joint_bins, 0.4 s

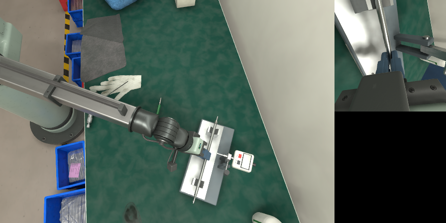R joints -60 89 228 239 1 -46 -91, 607 964 66, 33 59 -74, 36 65 67, 9. Camera 685 824 781, -35 4 -93, 17 99 -2

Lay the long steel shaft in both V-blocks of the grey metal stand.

128 128 128 128 128 128 128 103
